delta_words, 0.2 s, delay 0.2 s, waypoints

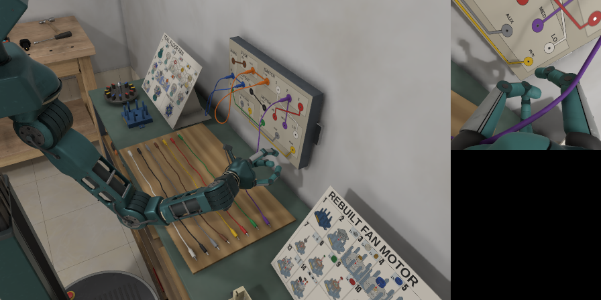R 158 715 823, 85 0 53, 48 -43 -77, 32, tips 0 19 127, 23 14 153, -23 14 153. Base. Camera 1766, 1 63 77, 100 -2 0

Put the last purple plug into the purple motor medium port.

R right 0 tipaway 0 close 7t500489511i500500500m500500500 B500500500
